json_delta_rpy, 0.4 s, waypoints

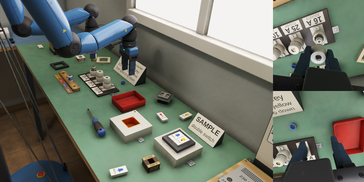R 534 -95 124, 1 0 -100, 0 -100 0, 53. L 455 137 132, 0 0 -100, 48 88 0, 34. Base. Camera -29 -1013 635, 48 72 -50, 84 -54 4

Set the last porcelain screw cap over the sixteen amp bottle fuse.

{"right": {"position": {"x": 0.2, "y": -0.1, "z": -0.1}}, "left": {"position": {"x": -0.8, "y": 2.7, "z": -29.1}, "rotation": {"roll": 0.0, "pitch": 0.0, "yaw": -0.1}, "grip": 0.25}}
